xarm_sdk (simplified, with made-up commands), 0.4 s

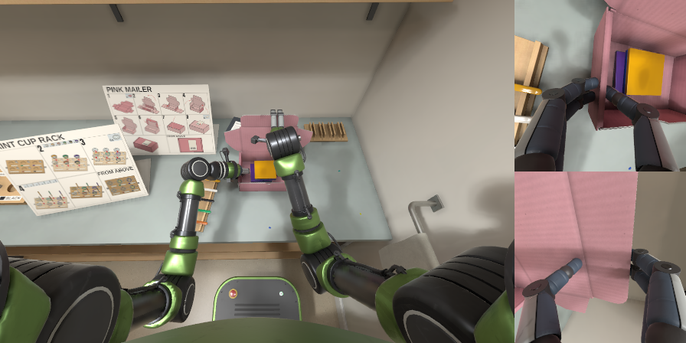R 651 -65 246, 96 0 -26, 26 0 96, 53, tips 0 -35 145, 12 35 146, -12 35 147. L 550 72 64, 42 -23 -88, 1 -97 26, 5, tips 0 11 144, 12 -10 145, -12 -13 145. Base. Head 0 58. Camera 103 0 800, 53 0 -85, 0 -100 0
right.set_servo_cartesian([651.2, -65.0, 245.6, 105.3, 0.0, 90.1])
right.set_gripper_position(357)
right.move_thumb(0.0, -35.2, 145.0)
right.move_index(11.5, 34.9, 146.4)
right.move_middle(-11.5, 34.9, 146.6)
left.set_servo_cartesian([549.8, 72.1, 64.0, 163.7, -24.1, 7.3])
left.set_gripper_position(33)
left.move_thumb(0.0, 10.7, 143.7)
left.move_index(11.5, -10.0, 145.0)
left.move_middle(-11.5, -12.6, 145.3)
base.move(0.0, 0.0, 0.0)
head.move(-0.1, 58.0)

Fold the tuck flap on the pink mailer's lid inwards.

right.set_servo_cartesian([633.6, -66.1, 233.7, 76.9, 0.0, 89.9])
right.set_gripper_position(356)
right.move_thumb(0.0, -35.4, 145.1)
right.move_index(11.5, 34.4, 146.8)
right.move_middle(-11.5, 34.7, 146.5)
left.set_servo_cartesian([549.6, 72.1, 64.4, 163.4, -24.1, 7.4])
left.set_gripper_position(0)
left.move_thumb(0.0, -9.0, 133.6)
left.move_index(11.5, 3.5, 139.0)
left.move_middle(-11.5, 3.9, 138.3)
base.move(0.0, -0.1, 0.0)
